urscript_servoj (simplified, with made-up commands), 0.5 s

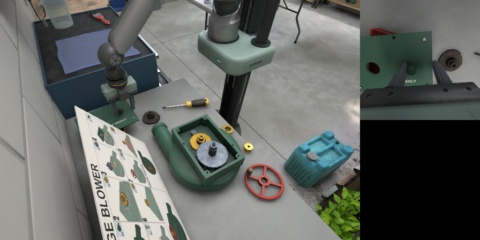R joints -28 50 -17 86 18 44 91, 618 165 82, 4 0 -100, -100 -5 -4, 54. Torso joints 583. Camera 704 757 629, -32 -59 -74, -87 50 -2
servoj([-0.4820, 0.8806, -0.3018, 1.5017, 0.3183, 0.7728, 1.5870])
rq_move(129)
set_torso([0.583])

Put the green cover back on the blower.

servoj([-0.5204, 0.6879, -0.3615, 1.4602, 0.2572, 0.9836, 1.6217])
rq_move(152)
